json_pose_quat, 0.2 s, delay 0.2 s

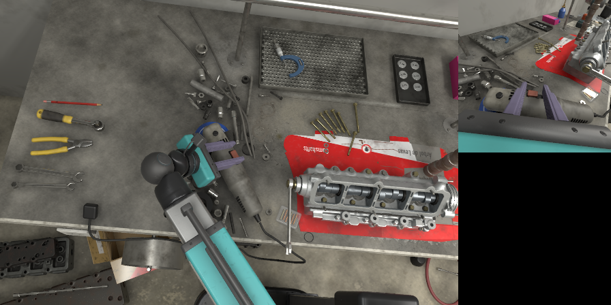R 221 -575 998, -69 -43 -59, -53 85 0, 40. Camera 306 -217 1941, -7 -35 -93, -99 -7 10
{"arm": {"position": [0.221, -0.575, 0.998], "rotation": [0.437, 0.245, -0.856, 0.126], "gripper": 0.040}}

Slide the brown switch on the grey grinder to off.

{"arm": {"position": [0.214, -0.571, 0.983], "rotation": [0.436, 0.246, -0.856, 0.127]}}
